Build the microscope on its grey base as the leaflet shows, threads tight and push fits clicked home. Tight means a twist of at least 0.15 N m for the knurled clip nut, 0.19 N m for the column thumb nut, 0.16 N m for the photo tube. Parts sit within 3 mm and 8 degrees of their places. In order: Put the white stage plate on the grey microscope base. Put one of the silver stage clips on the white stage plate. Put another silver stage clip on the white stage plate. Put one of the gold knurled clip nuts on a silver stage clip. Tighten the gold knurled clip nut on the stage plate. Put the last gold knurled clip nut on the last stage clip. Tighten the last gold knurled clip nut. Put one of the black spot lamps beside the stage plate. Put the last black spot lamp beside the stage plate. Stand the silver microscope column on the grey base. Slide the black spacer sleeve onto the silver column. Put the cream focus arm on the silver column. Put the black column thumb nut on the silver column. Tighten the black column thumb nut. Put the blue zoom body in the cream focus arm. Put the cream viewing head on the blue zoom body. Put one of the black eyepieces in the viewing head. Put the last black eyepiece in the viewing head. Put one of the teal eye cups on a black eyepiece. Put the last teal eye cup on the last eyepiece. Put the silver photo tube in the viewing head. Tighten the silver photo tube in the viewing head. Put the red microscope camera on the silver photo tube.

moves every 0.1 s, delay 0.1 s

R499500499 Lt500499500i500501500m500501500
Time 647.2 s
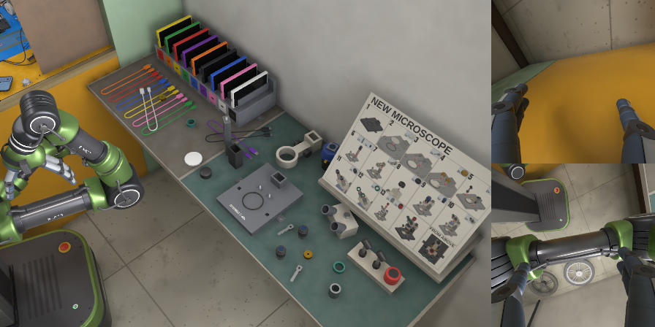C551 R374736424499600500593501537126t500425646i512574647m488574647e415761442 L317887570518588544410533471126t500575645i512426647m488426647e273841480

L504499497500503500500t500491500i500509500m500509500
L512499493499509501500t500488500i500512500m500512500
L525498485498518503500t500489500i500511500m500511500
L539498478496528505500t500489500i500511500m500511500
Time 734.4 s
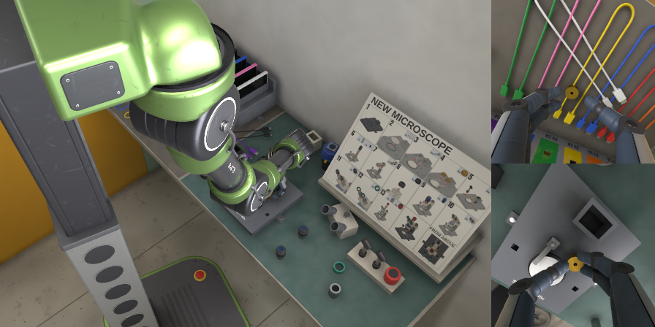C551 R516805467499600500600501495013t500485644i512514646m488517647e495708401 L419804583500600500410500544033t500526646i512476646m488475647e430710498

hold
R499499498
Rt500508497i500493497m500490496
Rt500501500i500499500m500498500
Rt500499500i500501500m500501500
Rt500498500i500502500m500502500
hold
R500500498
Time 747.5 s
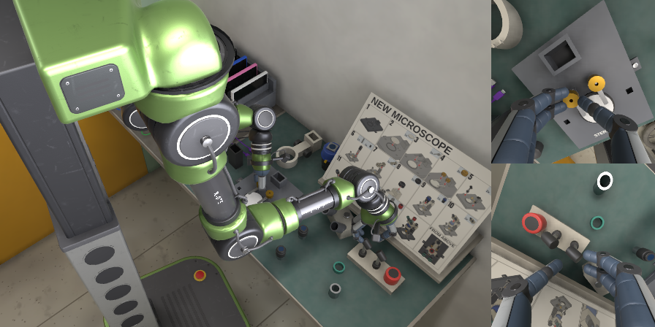C551 R583786417500600500402500518030t500476646i512523647m488523646e492713379 L510803475500600502505502400013t500515644i512485646m488485646e432714471

hold
hold
hold
L500500501t500493497i500506498m500508497
L500500503t500499500i500501500m500501500
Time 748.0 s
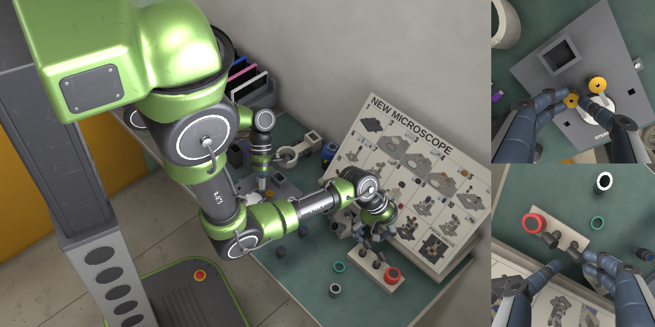C551 R583786417500600500402500518030t500476646i512523647m488523646e492713379 L510804475500600502506502400013t500515644i512485645m488485646e432714471

L499500504t500501500i500499500m500499500
L499500505t500502500i500497500m500497500
L499500506501500500500t500502499i500495500m500496500
L499500506t500505499i500492500m500492500
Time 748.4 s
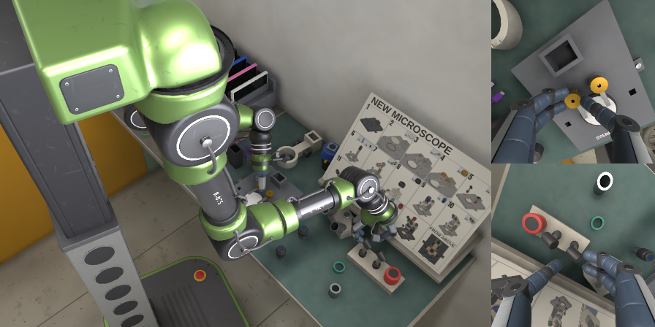C551 R583786416500600500402500518030t500476646i512523647m488523646e492713379 L510804476500600502505502400018t500519645i512485646m488484646e433714471

L499500506t500515500i500484501m500484500
L499500506t500526500i500477501m500478500
L499500505t500531499i500474500m500474500
L499500505t500517500i500481500
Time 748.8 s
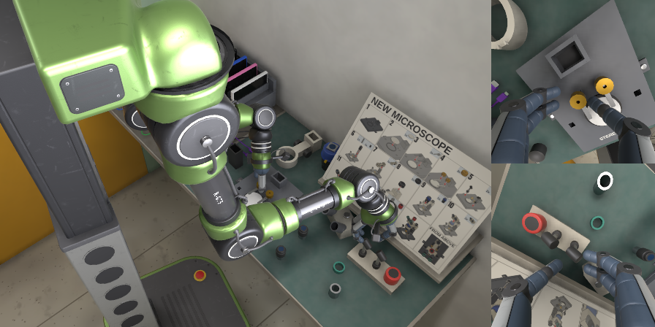C551 R583786417500600500402500518030t500476646i512523647m488523646e492713379 L510804478500600503505503400050t500535645i512469647m488469646e433714471

L499499504t500505500
L499499504m500496500
L499499504
L499500505
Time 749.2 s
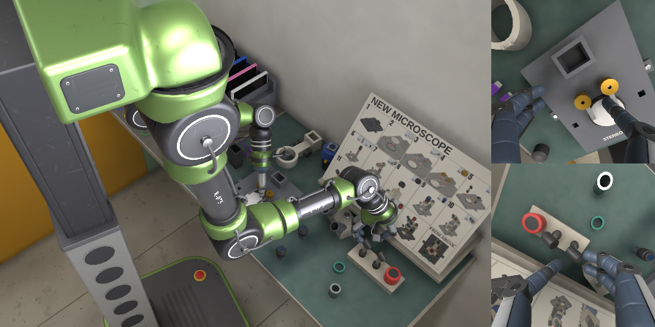C551 R583786417500600500402500518030t500476646i512523647m488523646e492713379 L510804479500600503505503400084t500552645i512451647m488451646e433714471

L498500505
L498500505
L499499504501500500500
L499499504
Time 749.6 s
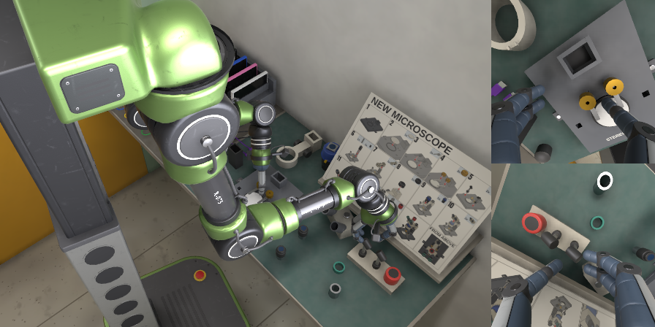C551 R583786417500600500402500518030t500476646i512523647m488523646e492713379 L510804481500600503505503400084t500551645i512450647m488450647e434714472

L499499504
L499500505
L499500505
L498500505
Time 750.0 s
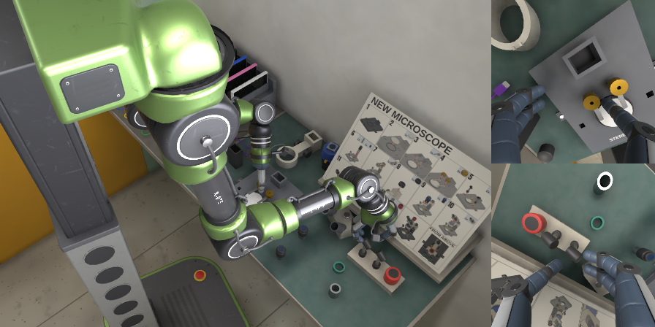C551 R583786417500600500402500518030t500476646i512523647m488523646e492713379 L510804483500600504505504400084t500551645i512450647m488450647e434714472

L495499505
L491499506t500499501
L488499508
L487500511t500496501
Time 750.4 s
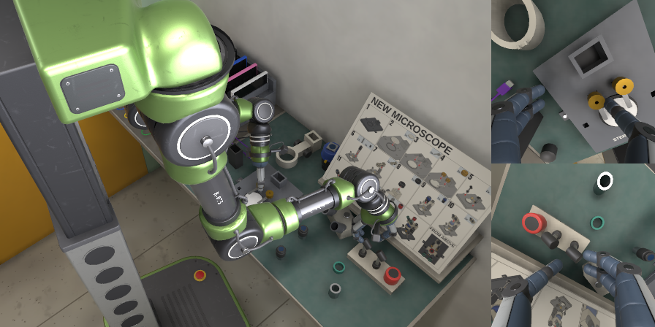C551 R583786416500600500402500518030t500476646i512523647m488523646e492713379 L509804484500600503505503400087t500554645i512450647m488450647e433714472

L490500513t500494501
L495500515t500492501
L502499515t500491501
L508499513t500491500
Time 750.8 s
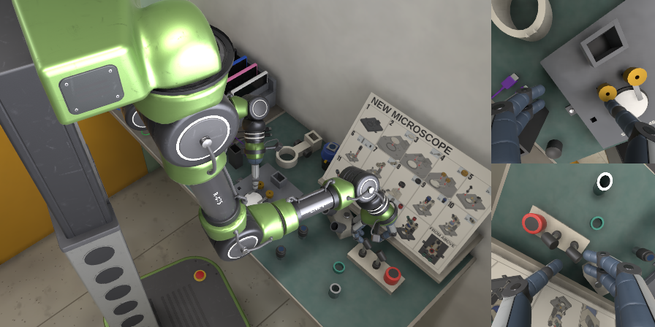C551 R583786416500600500402500518030t500476646i512523647m488523646e492713379 L505804488500600503505503400088t500556645i512450647m488450647e432714471

L515499510501499500500t500492500
L519499506
L522499500
L518499494t500503500
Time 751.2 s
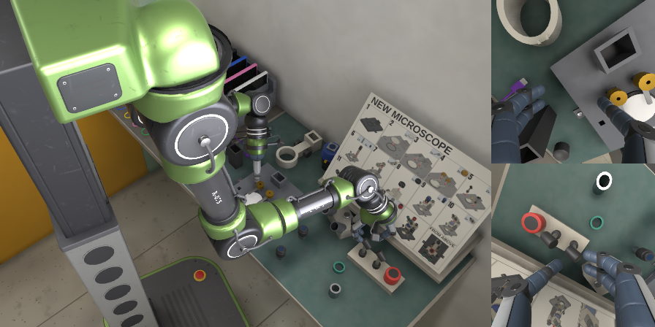C551 R583786417500600500402500518030t500476646i512523647m488523646e492713379 L508804492499600504504504400077t500544646i512450647m488450647e436714473

L513499490t500506500
R498499499 L508499487t500507500
L502499486t500509500
L497499486t500509500
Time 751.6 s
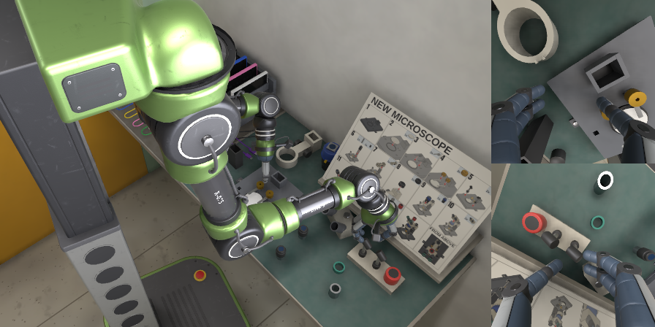C551 R583786417500600500402500518030t500476646i512523647m488523646e492713379 L514804490500600504505504400077t500544646i512450647m488450647e439713474

L491500487t500509499
L486500490t500507499
L482500494t500505499
L481500499
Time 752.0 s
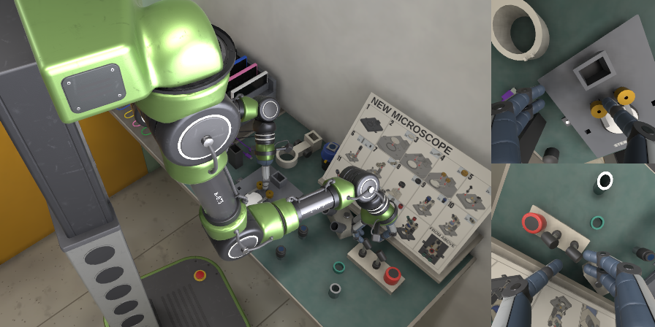C551 R583786417500600500402500518030t500476646i512523647m488523646e491713379 L513804486500600504506504400087t500554645i512450647m488450647e437714473

L482500504t500499500
L484500508t500496501
L490500512t500494501
L496500514t500493501
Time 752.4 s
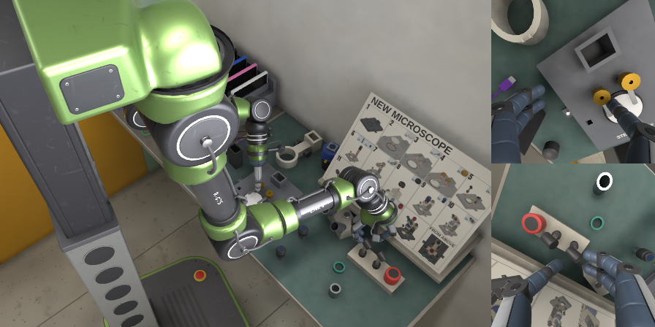C551 R583786416500600500402500518030t500476646i512523647m488523646e491713379 L507804486500600504506504400091t500558644i512450647m488450647e432714471

L502500514t500492501
L507499512t500490501
L508499509t500489501
Lt500490501
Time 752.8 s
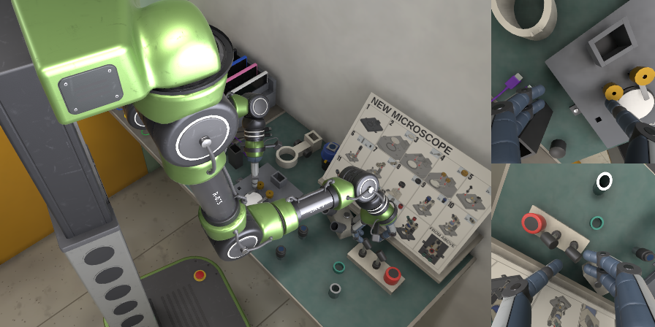C551 R583786417500600500402500518030t500476646i512523647m488523646e492713379 L505804490499600503504503400088t500556645i512450647m488450647e433714472

L507499503
L505499501
Lt500501500
Lt500503500
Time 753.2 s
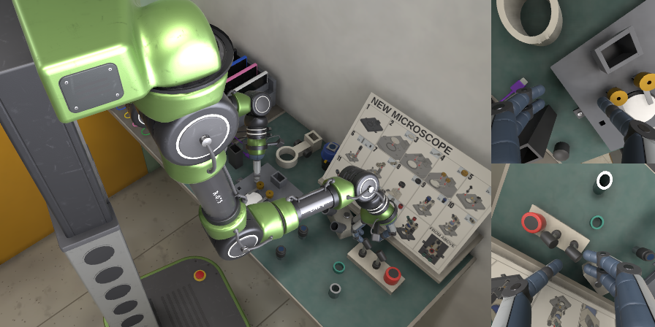C551 R583786417500600500402500518030t500476646i512523647m488523646e492713379 L507804491499600503505504400078t500545646i512450647m488450647e435714473

L501499499t500505500
L506499499t500506500
L511499499t500507499
L516499497t500508499
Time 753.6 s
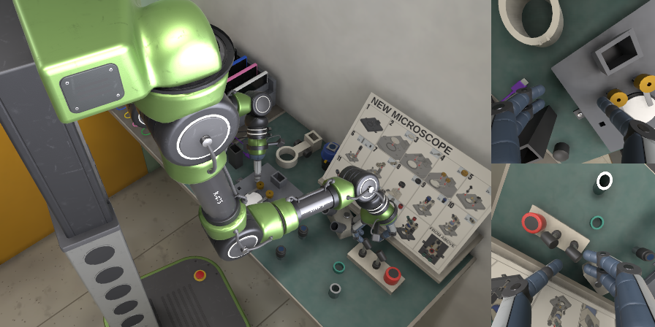C551 R583786417500600500402500518030t500476646i512523647m488523646e492713379 L507804492499600504505504400078t500545646i512450647m488450647e435714473

L517499494t500510499
L514499489t500511499
L509499486t500512499
L502499484t500512499
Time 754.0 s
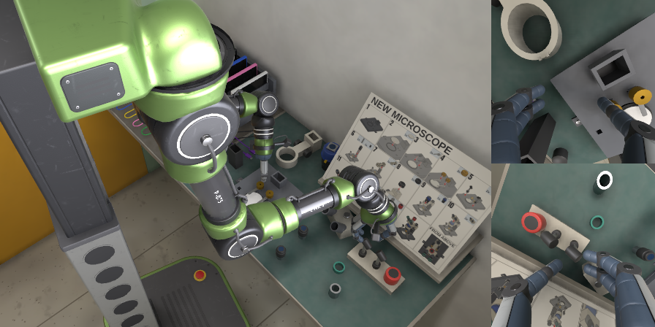C551 R583786417500600500402500518030t500476646i512523647m488523646e492713379 L513804491500600504505504400079t500546646i512450647m488450647e439713474

L496500485t500510499
L491500488
L487500491t500502500
L485499496t500496501
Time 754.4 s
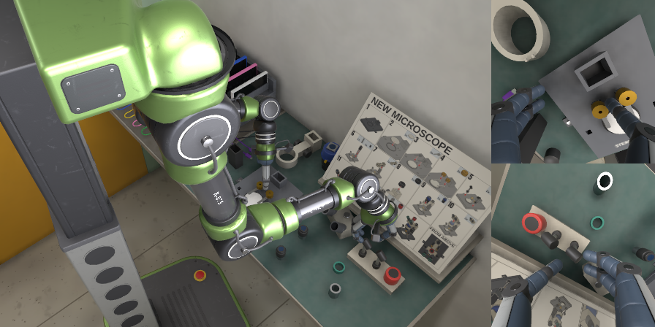C551 R583786416500600500402500518030t500476646i512523647m488523646e491713379 L513804486499600504506504400091t500558645i512450647m488450647e438714473

L483499499t500493501
L484499504t500492501
L486500508t500492501
L490500512t500491501
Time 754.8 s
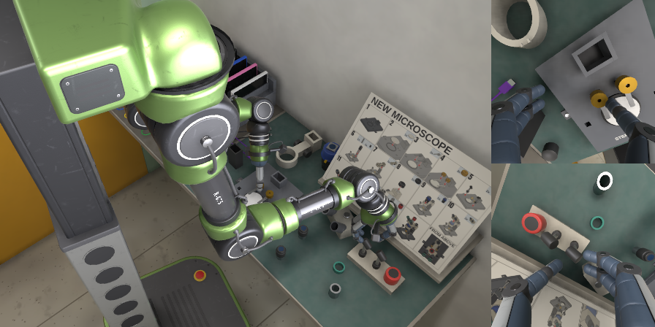C551 R583786416500600500402500518030t500476646i512523647m488523646e491713379 L508804485500600504506504400089t500557645i512450647m488450647e433714472

L496500514t500491500
L502500515t500490500
L509499514
L514499510
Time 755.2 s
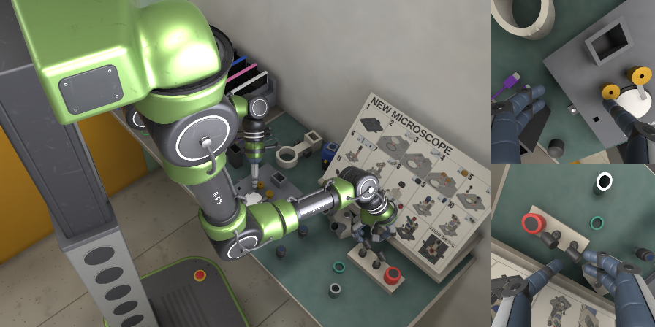C551 R583786416500600500402500518030t500476646i512523647m488523646e492713379 L505804489499600503505504400084t500551645i512450647m488450647e432714472

L519499506
L522499501t500500501
L519499495t500503501
L514499490t500506500
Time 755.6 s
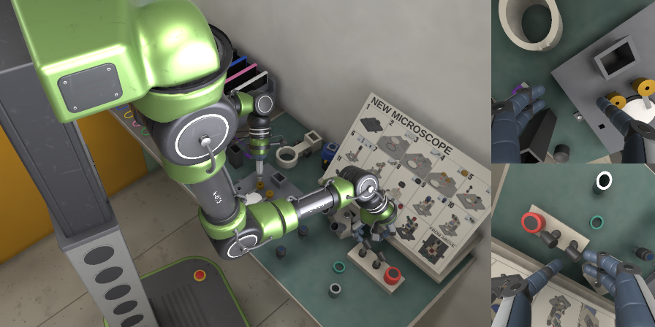C551 R583786417500600500402500518030t500476646i512523647m488523646e492713379 L510804492499600504505504400076t500543645i512450647m488450647e437714474

L509499487t500508500
L502499486t500509500
L496500486t500508500
L490500487t500508499
